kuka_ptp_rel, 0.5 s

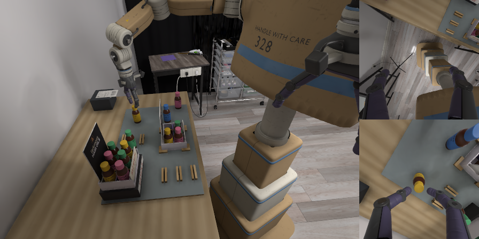R joints 95 42 -126 67 -61 16 16, 443 -444 124, 0 0 -100, -20 98 0, 32, tips 0 -24 146, 0 24 147. L joints 137 31 -96 138 -70 40 -68, 242 191 376, 0 0 -100, 0 -100 0, 126, tips 0 75 146, 0 -74 147. Torso joints 647. Base. Camera 564 300 591, -34 -70 -63, -88 47 -4

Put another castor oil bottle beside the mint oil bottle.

R: PTP_REL {A1 -2.40, A2 -0.74, A3 0.06, A4 -1.82, A5 1.74, A6 -0.16, A7 -0.30}
R: GRIP(5.9)
R: SET_thumb({thumb_x 0.0, thumb_y 3.0, thumb_z 0.0})
R: SET_index({index_x 0.0, index_y -5.5, index_z 0.0})
